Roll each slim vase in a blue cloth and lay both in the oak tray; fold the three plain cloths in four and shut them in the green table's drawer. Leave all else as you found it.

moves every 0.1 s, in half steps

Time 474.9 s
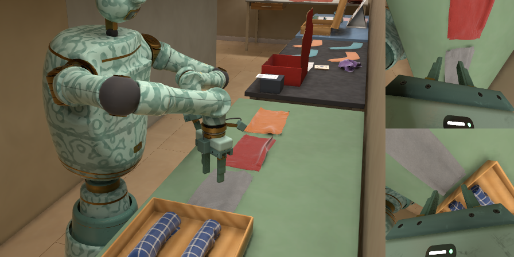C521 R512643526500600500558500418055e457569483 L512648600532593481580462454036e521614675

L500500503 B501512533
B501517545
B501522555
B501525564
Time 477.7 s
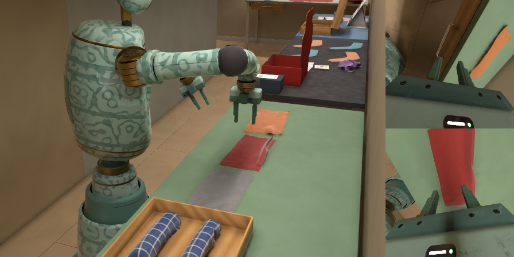C521 R545643632500600500594500467055e525569565 L509660724551586496585449493036e430612776

L477540545494524475500
L473542533493524470500
L473544518491522469500
L473542507491518472500
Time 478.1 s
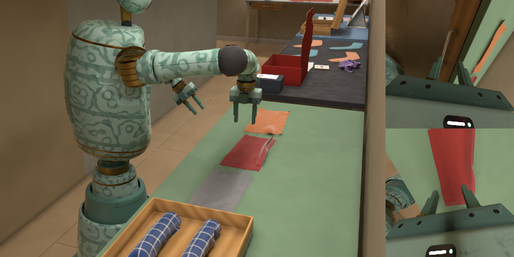C521 R545643632500600500594500467055e525569565 L504670732566573483571432481036e413604780

L475538503491516475500
L483522500496510484500
hold
hold
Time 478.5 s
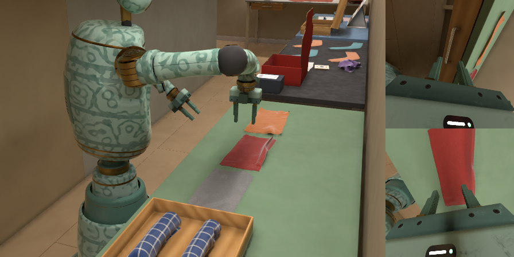C521 R545643632500600500594500467055e525569565 L501675732572565475561424478036e408604779

hold
L513510496499500499497
L525524491499502499496
L535532487
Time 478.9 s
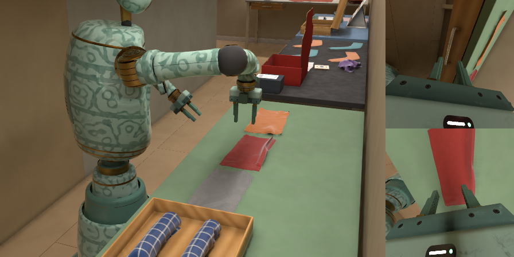C521 R545643632500600500594500467055e525569565 L503678731572564474560423478032e410607778

L540536486
L541536484
L541536484500500500497
L534530489
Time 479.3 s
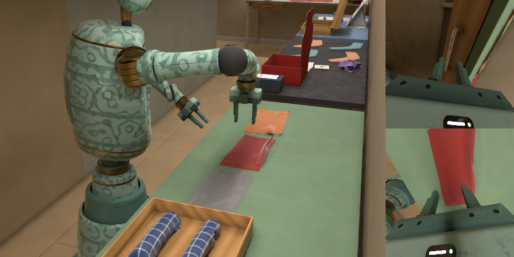C521 R545643632500600500594500467055e525569565 L512686728572564474560423478029e417617775

L530526490
L524522490
L523520491
L520518491
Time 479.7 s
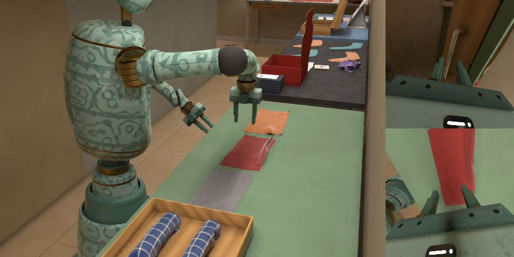C521 R545643632500600500594500467055e525569565 L518691727572564474560423478029e423623772

L520516491
L517512494
L511510494
hold
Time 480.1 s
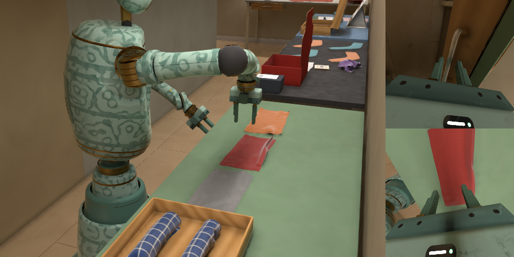C521 R545643632500600500594500467055e525569565 L522694725572564474560423478029e426625769

L501502499
hold
hold
L499498501500500500485
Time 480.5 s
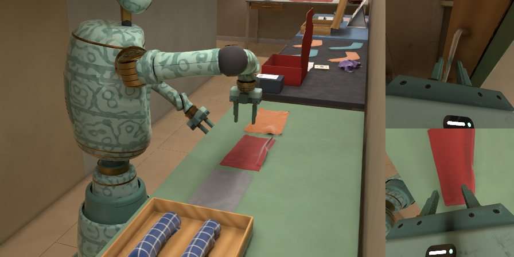C521 R545643632500600500594500467055e525569565 L522694725572564474560423478029e426626769

hold
hold
hold
L499498499500500500486
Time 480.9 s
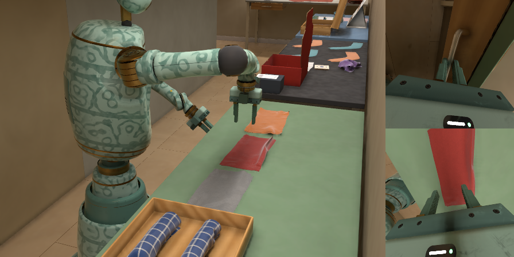C521 R545643632500600500594500467055e525569565 L522695725572564474560423478012e426626769

hold
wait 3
L497498500
L492498503
L486498503
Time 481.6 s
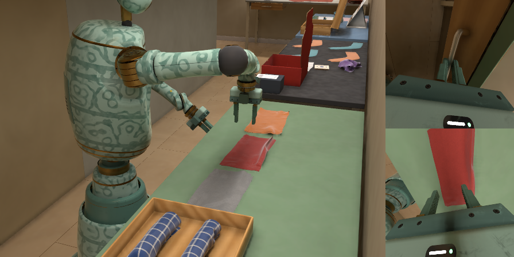C521 R546643632500600500594500466055e525569565 L522695725572564474560423478012e426626769

L480498506
L479498507
L482498504
hold
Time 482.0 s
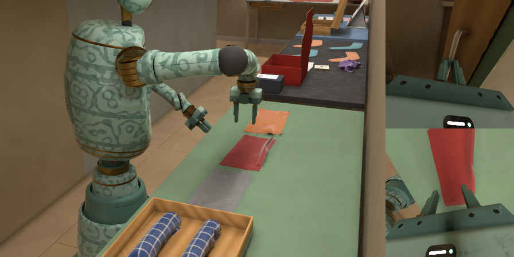C521 R545643632500600500594500467055e525569565 L520695726573564474560423478012e424625770

L489498503
hold
hold
hold
L480498506
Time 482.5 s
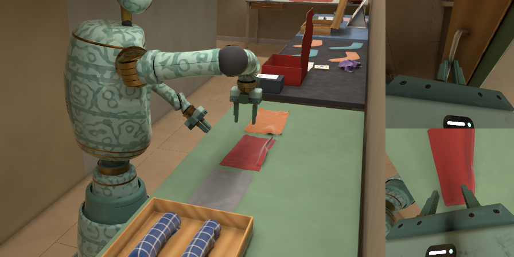C521 R545643632500600500594500467055e525569565 L520695726573564474560423478012e424625770

L469498509
L459498513
L456498516
L453498516
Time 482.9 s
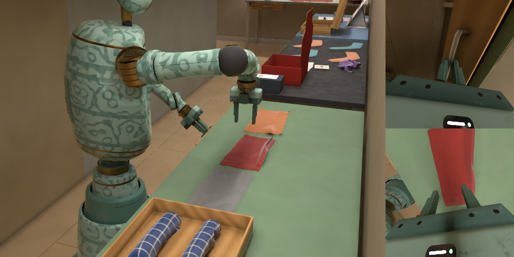C521 R545643632500600500594500467055e525569565 L514694728573563474560423478012e418623771

L449498517
L445498519
L442498519500498503500
L442498519
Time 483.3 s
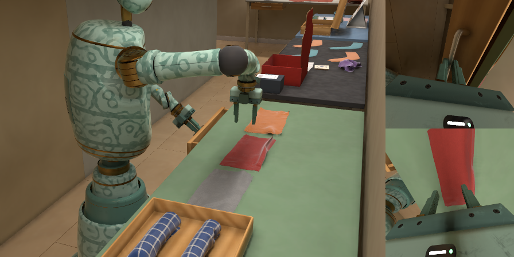C521 R545643632500600500594500467055e525569565 L504694732573564474560423478012e410620772

L439498519
L438498520
L438498520
L441500520
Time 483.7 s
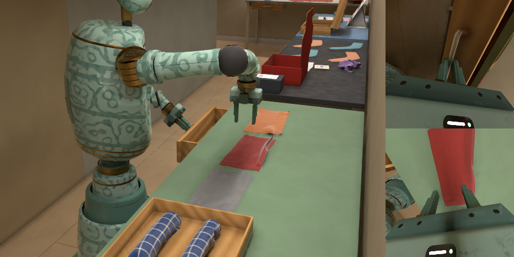C521 R545643632500600500594500467055e525569565 L493694736573564474560423478012e400616773

L441500520
L441500520
L442500519
L446500517
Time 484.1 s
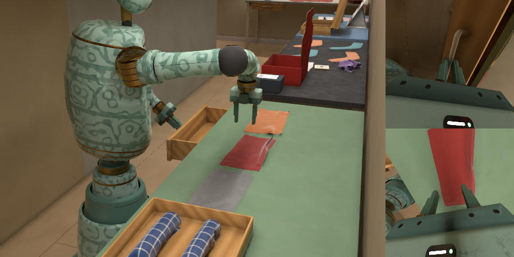C521 R545643632500600500594500467055e525569565 L482694740573564474560423478012e390612771

L451500516500498503500
L456500513
L460500511
L465500510
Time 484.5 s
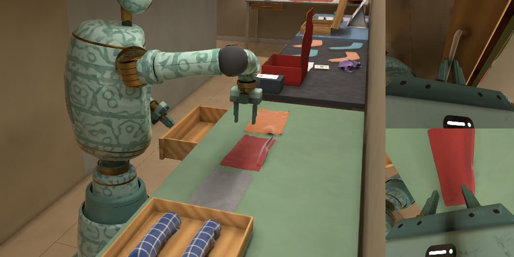C521 R545643632500600500594500467055e525569565 L474694743572564474560423478012e383609768

L472500509
L482500504
L487500501
hold
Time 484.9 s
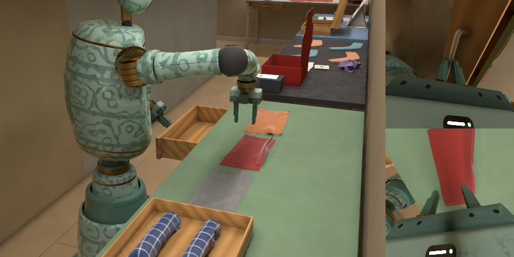C521 R545643632500600500594500467055e525569565 L471694744572564474560423478012e381608767

hold
L483500503
L475500506
L469500509
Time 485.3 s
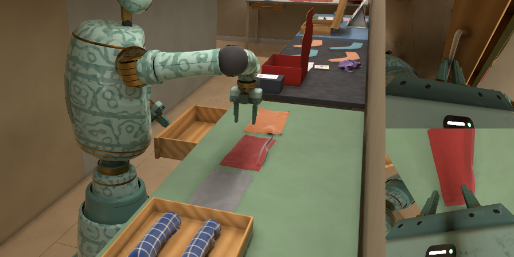C521 R545643632500600500594500467055e525569565 L469694744572564474560423478012e379607767

L466500509
L465500510
L466500509
L470500507
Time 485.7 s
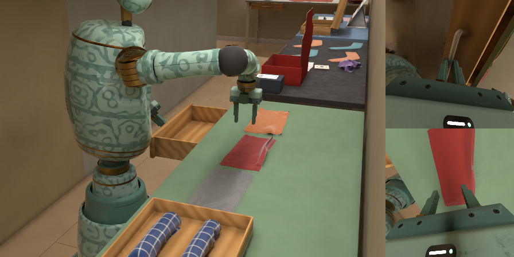C521 R545643632500600500594500467055e525569565 L464694746572564474560423478012e375605765

L475500506
L480500503
hold
hold
L482500501
